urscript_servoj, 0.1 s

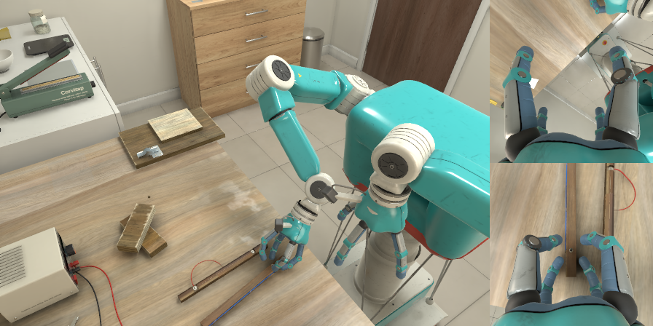R joints 123 32 -109 114 -123 59 68, 505 -17 39, 65 12 -75, -39 -79 -47, 40, tips 0 -27 123, 27 0 123, 0 27 123, -27 0 123. L joints 124 58 -76 99 -57 100 -19, 419 149 255, 0 1 -100, 0 -100 -1, 126, tips 0 73 123, 73 0 123, 0 -73 123, -73 0 123. Torso joints 246. Camera 805 364 797, -37 -64 -67, -86 51 -1
servoj([2.1445, 0.5672, -1.9062, 1.9920, -2.1484, 1.0377, 1.1844]) # right
rq_move(174) # right
set_thumb([0.000, -0.027, 0.123]) # right
set_index([0.027, 0.000, 0.123]) # right
set_middle([0.000, 0.027, 0.123]) # right
set_ring([-0.027, 0.000, 0.123]) # right
servoj([2.1718, 1.0190, -1.3336, 1.7305, -0.9983, 1.7473, -0.3311]) # left
rq_move(0) # left
set_thumb([0.000, 0.073, 0.123]) # left
set_index([0.073, 0.000, 0.123]) # left
set_middle([0.000, -0.073, 0.123]) # left
set_ring([-0.073, 0.000, 0.123]) # left
set_torso([0.246])

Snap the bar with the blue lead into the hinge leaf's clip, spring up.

servoj([2.1247, 0.5421, -1.9312, 1.9840, -2.1885, 1.0301, 1.2225]) # right
servoj([2.1704, 1.0187, -1.3342, 1.7314, -0.9990, 1.7459, -0.3307]) # left
